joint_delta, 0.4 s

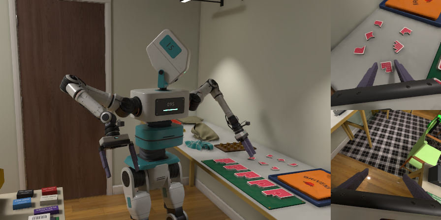R joints 31 120 -50 137 -109 32 45, 383 -420 164, 57 1 -82, 0 -100 -1, 128. L joints 56 123 -104 119 -145 16 67, 256 612 39, 51 25 -82, 44 -90 0, 61. Torso joints 385. Base. Camera 1537 -1007 664, -81 56 -17, 57 82 2

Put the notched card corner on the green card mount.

R500499498500496500502500 L588483424481491519472495 T501 B500500500
